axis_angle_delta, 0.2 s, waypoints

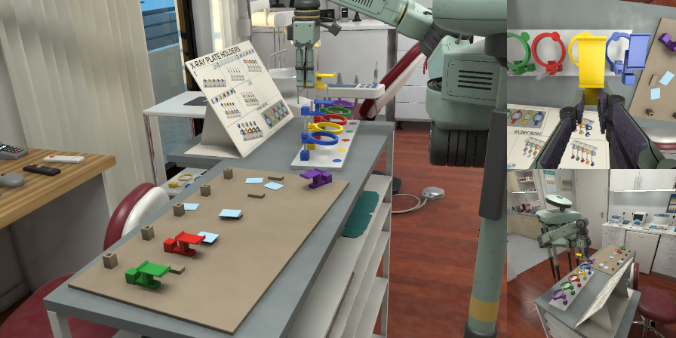R 674 -92 209, 4 2 -100, -45 89 0, 17. Base. Camera -137 894 468, 67 -64 -37, -71 -70 -7

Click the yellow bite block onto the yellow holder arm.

position: 0.0 -1.6 -1.9; rotation: -0.66 -0.64 0.40 0.5; gripper: 0.9
base: 0.0 0.0 0.0
